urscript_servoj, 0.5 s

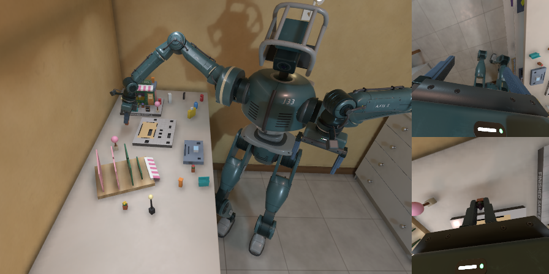R joints 14 117 -63 89 120 -40 32, 236 -694 855, 10 -17 -98, -88 -48 -1, 16. L joints -26 135 51 113 132 -87 52, 359 211 1110, 0 0 -100, 0 -100 0, 110. Torso joints 343. Base. Camera 1049 164 1624, -72 -34 -60, -48 87 7
servoj([0.2386, 2.0492, -1.0936, 1.5487, 2.0897, -0.6899, 0.5634]) # right
rq_move(218) # right
servoj([-0.4555, 2.3529, 0.8945, 1.9775, 2.3038, -1.5242, 0.9061]) # left
rq_move(0) # left
set_torso([0.343])
set_base([0.000, 0.000, 0.0000])

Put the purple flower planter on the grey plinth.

servoj([0.1424, 2.3612, -1.2460, 2.0879, 2.0025, -0.3394, 0.8193]) # right
rq_move(232) # right
servoj([-0.4555, 2.3525, 0.8947, 1.9764, 2.3042, -1.5246, 0.9053]) # left
set_base([0.000, 0.000, -0.0002])
